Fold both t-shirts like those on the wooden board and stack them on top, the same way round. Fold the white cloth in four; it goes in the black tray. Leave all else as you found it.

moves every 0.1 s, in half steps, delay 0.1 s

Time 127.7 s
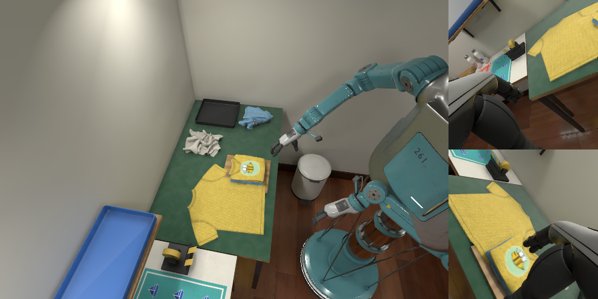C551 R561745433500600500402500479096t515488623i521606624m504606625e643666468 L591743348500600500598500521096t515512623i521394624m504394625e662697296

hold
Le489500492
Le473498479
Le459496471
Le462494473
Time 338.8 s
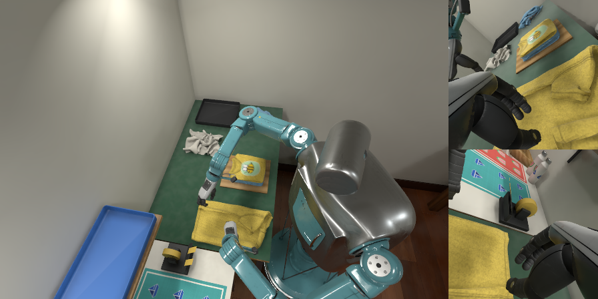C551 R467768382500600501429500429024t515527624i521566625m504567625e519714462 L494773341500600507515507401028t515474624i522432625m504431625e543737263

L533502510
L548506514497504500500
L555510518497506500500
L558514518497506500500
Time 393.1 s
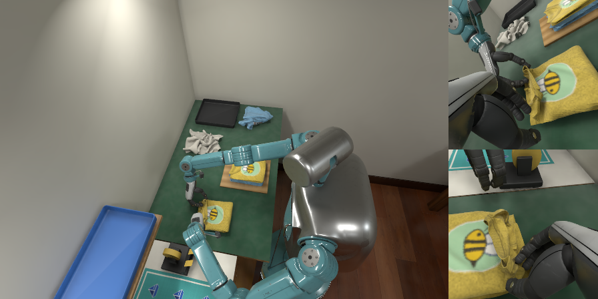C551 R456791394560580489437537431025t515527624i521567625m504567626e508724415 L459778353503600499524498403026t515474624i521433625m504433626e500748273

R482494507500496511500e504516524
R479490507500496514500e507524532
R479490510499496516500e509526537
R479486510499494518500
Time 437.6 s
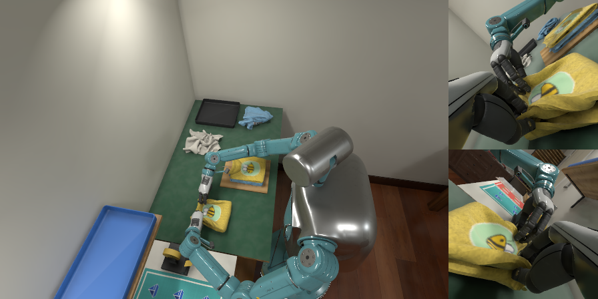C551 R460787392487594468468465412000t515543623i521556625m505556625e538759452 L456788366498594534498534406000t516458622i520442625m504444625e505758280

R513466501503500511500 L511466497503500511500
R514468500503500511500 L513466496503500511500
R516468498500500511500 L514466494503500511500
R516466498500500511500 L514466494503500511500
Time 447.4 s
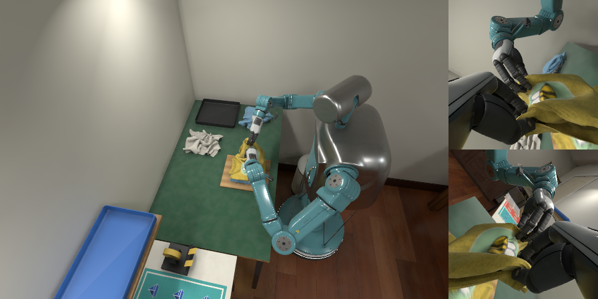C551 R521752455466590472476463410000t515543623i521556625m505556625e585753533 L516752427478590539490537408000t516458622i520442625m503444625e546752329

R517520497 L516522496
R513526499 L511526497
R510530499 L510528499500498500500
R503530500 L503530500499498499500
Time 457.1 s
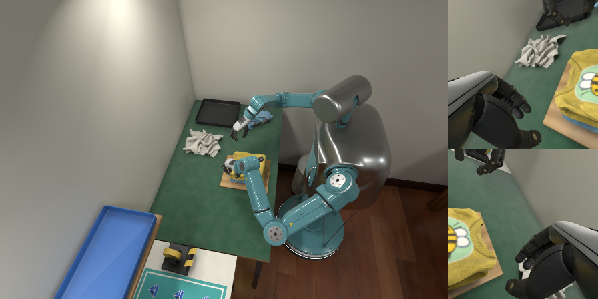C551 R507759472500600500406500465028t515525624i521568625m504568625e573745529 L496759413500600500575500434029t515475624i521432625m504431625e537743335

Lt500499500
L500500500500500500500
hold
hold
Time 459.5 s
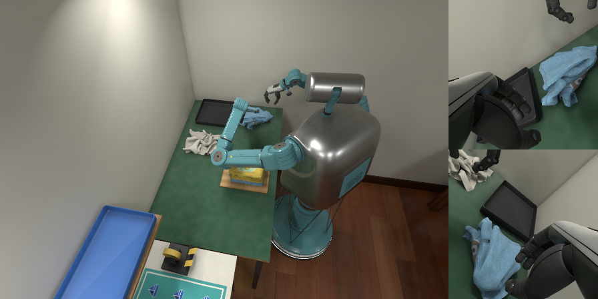C551 R561759543500600500410500543028t515525625i521569625m504568625e645745538 L511759509500600499508499400027t515474624i521432625m504432625e485743424

B503501480
B501500491
hold
hold
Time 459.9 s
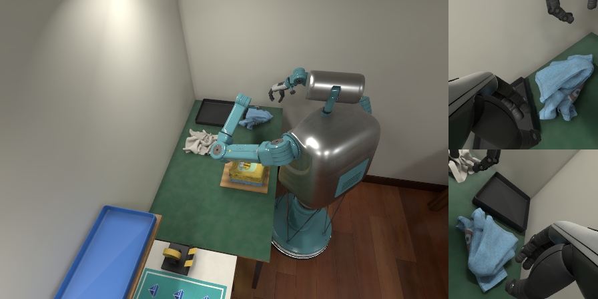C551 R566759546500600500412500548028t515525625i521569625m504568625e652745536 L515759515500600499503499400027t515474624i521432625m504432625e484743433

hold
hold
R493500501500502500500 L491498489
R483500503500504500500i500499500 L480496475500502500500
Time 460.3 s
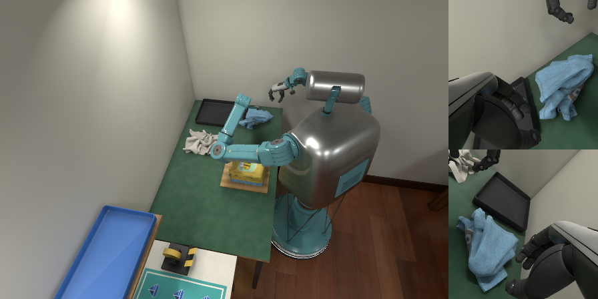C551 R566759546500600500412500548028t515525625i521569625m504568625e652745536 L514759514500600499503499400027t515474624i521432625m504432625e484743433

R473502502501506501500 L469496461500504500500
R466504500501506501500t500501500 L464494454500504500500
R463504500501506501500 L463492452500504500500
R463504500501508501500 L464494454500504500500
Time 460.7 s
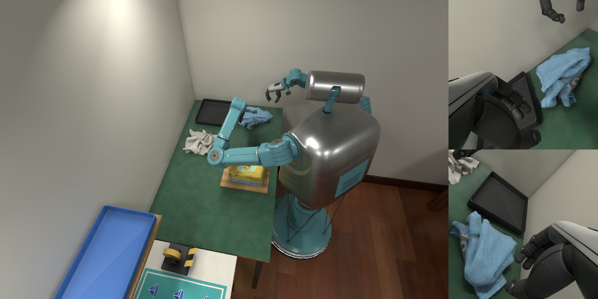C551 R560759547499600501414499551027t515525625i521568625m504568625e647745536 L508758506500600500501500400027t515474624i521432625m504432625e481742425

R462506499501508504500 L466496458500506500500
R460506497501508504500m500499500 L469496461
R459506496501508501500 L472496463500504500500
R459508496501508501500 L474498466500504500500
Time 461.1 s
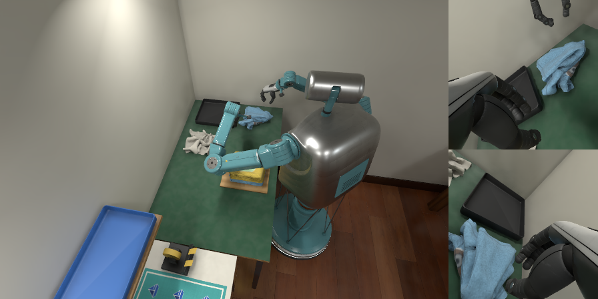C551 R552761546497600501417497556027t515526625i521568625m504568625e640746535 L501756497500600500497500400027t515474624i521432625m504432625e477739413

R456510493501512501500 L477500469500504500500
R455510489503514503500 L480500472499504499500
R452512483503516503500 L481500473499504499500
R449514480503518503500 L480500475500504500500
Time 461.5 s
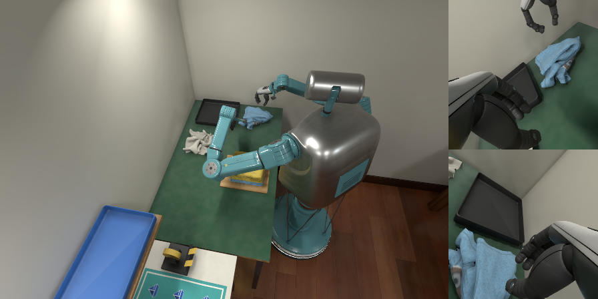C551 R543763545497600503423496563026t515526625i521568625m504567625e631746533 L497756491500600500494500400027t515474624i521432625m504432625e476737404

R448516479503518503500 L483500477500504500500
R448516476503516503500 L484500479500504500500
R449518475503516503500 L486500480500504500500
R452522475503516503500 L487500482500504500500
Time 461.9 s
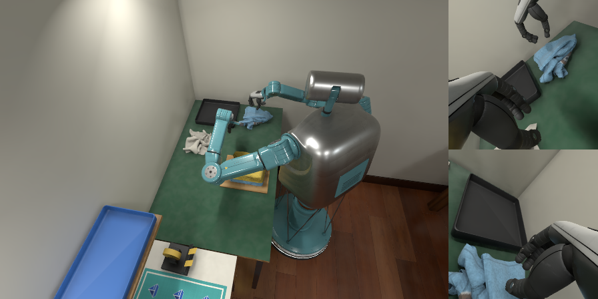C551 R532766540496600505431493572026t515526625i521568625m504567625e620747528 L493756486500600500491500400027t515474624i521432625m504432625e476734397

R455524478503516503500 L489500483500504500500
R459526479501516501500e460496475 L489500483
R459530479501514501500e463488480 L490500484500502500500
R460534480501514501500e463486483 L491500486
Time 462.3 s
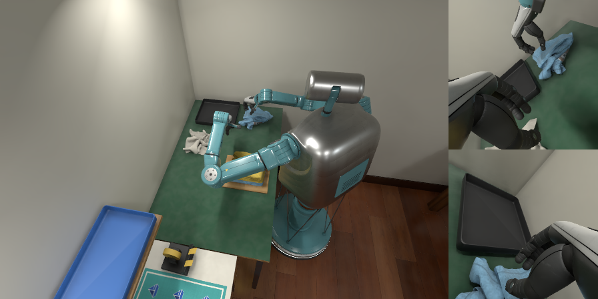C551 R522771535495600507440492580026t515526625i521568625m504567625e610747522 L491756482500600500489500401027t515474624i521432625m504432625e476731392

R465542482500514500500e466486483 L491500489499502499500
R467544485500512500500e469486483 L493502490
R477548489500510500500e479490487 L494500492500502500500
R487550496499508501500e489494492 L496500496
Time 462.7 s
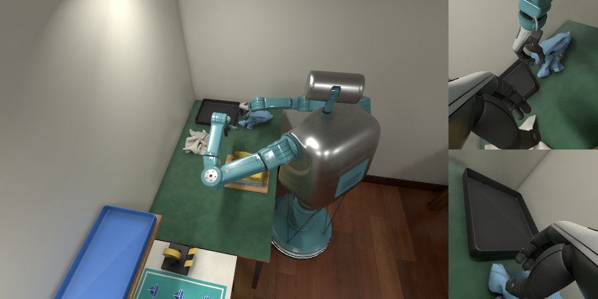C551 R515780532496600508448491585026t515526625i521568625m504567625e603744519 L489756480500600500488500401027t515474624i521432625m504432625e476730389

R493548499e494496497 L499500499
R497544500500502500500e497496500 L499502499
R500536500e499498501
R500524500e501498501
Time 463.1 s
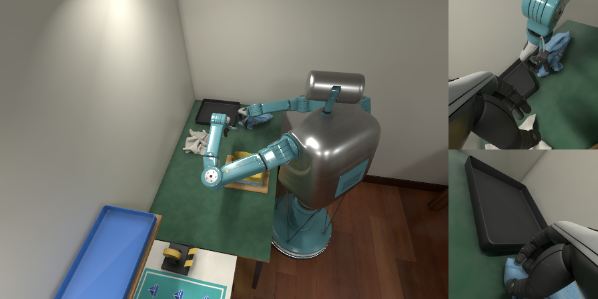C551 R514790531496600508451492587026t515526625i521568625m504567625e601743518 L489757479500600500487500401027t515474624i521432625m504432625e476729387

R500512500e501498501
hold
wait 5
L503500500
hold
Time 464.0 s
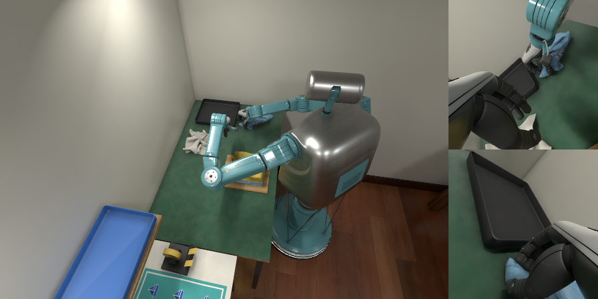C551 R514792531496600507451492587026t515526625i521568625m504567625e601743518 L489757479500600500487500401027t515474624i521432625m504432625e476729387

L500500500
hold
hold
R500506500
R500512500e500496503
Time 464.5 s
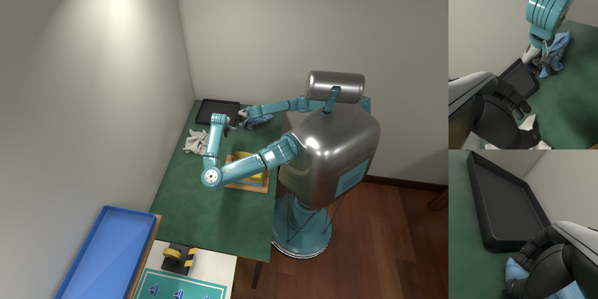C551 R514792531496600508451492587026t515526625i521568625m504567625e601743518 L489757479500600500487500401027t515474624i521432625m504432625e476729387

R501516501e501494504
R501514501e501494504
Re501496501
hold
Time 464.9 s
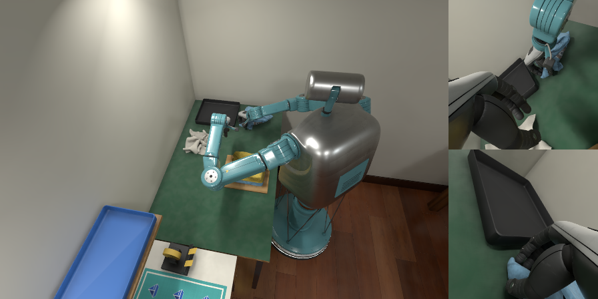C551 R514795531496600508451492587026t515526625i521568625m504567625e601742518 L489756479500600500487500401027t515474624i521432625m504432625e476729387

R500500500
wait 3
R500502500
R500504500
R500504500
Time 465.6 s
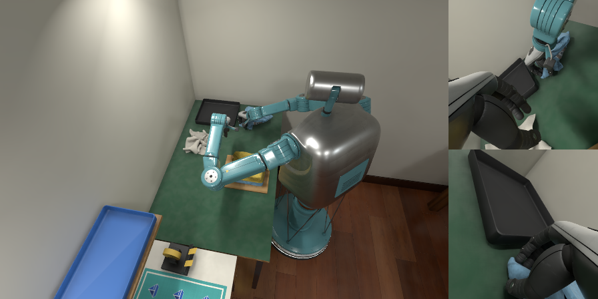C551 R514796531496600508451492587026t515526625i521568625m504567625e601742518 L489757479500600500487500401027t515474624i521432625m504432625e476729387

hold
R500504500
hold
hold
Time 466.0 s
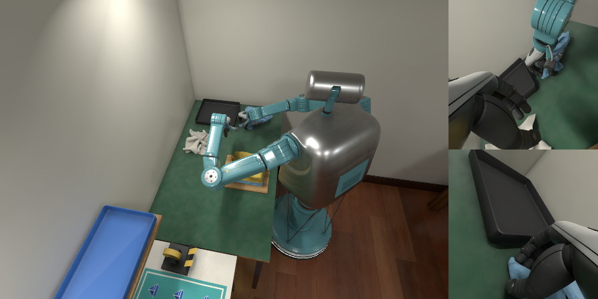C551 R514796531496600508451492587026t515526625i521568625m504567625e601742518 L489757479500600500487500401027t515474624i521432625m504432625e476729387

R500502500
R501504501
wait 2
R499504501t500503500i500499500 L500500500
Rt500507498i500496499m500498499
Rt501515497i500491498m500495499
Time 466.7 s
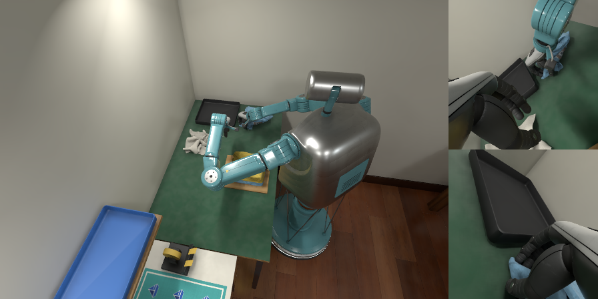C551 R514796531496600507451492587026t515526625i521567625m504567625e601742518 L489756479500600500487500401027t515474624i521432625m504432625e476729387

Rt502522493i499486496m501492498
Rt502521493i499487496m501493498
R500502500t501512495m500494498
Rt501504499i500496499m500498500
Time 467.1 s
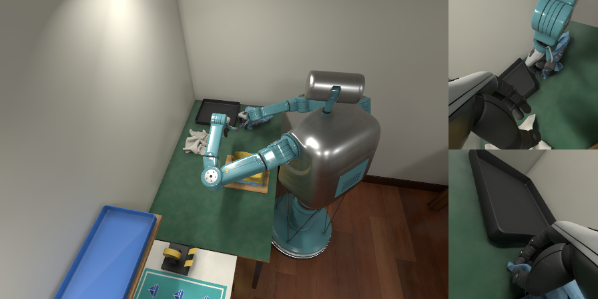C551 R514797532496600507451492587001t516542621i520557623m505560623e601742518 L489756479500600500487500401027t515474624i521432625m504432625e476729387

R500502500t500501500i500498500
R500502500t500498501i500499501m500500501
R500504500t500497502i500500501
R500504500t500496502i501501501
Rt500496502
R500506500m500500501
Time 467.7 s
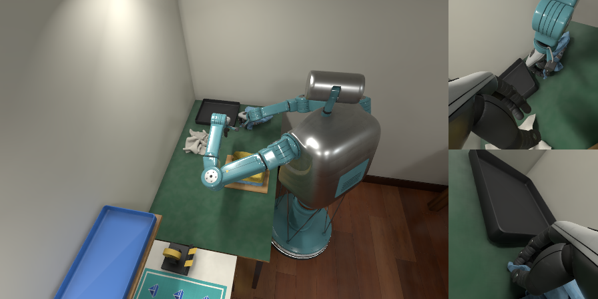C551 R514797532496600508451491587002t516541622i521558624m504559624e601742517 L489756479500600500487500401027t515474624i521432625m504432625e476729387

Rt499495502
Ri500502501m500501501
R501506499t499493502
R501506499500500500500
hold
Rt500497501i500499500m499500500
R501506499t500502500i500496499m500498500
Rt501506498i499493498m500497499
Rt501507498m501497499
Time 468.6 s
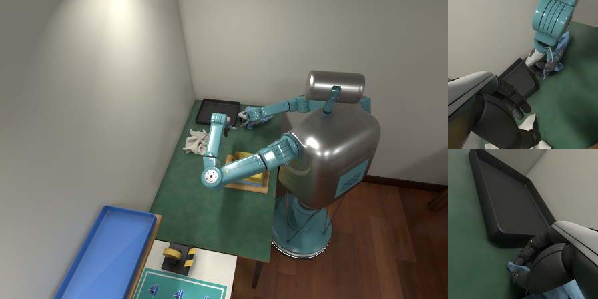C551 R514797532496600508451491587002t515541623i521558625m504559625e601742517 L489756479500600500487500401027t515474624i521432625m504432625e476729387

Rt502512495i499490496m500495497
Rt502514495i500490496m500494498
Rt503522490i499484493m500492497
Rt504527486i499480491m501490496
Rt504528485i499479490m501490495
R501504501
Rt504529485m500490495
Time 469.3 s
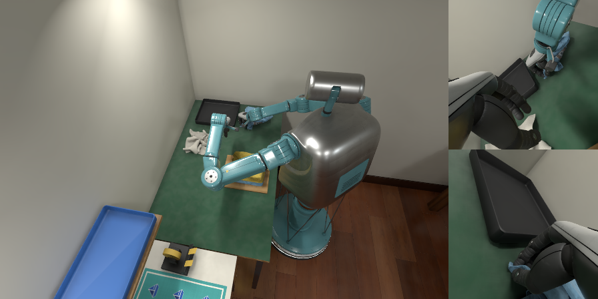C551 R514797532496600508451491587000t515542622i520556625m505556624e601743517 L489756479500600500487500401027t515474624i521432625m504432625e476729387

Ri499478490
Rt504529485
R500506503
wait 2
R501492499501496501500m501490495
R504474496506492503500
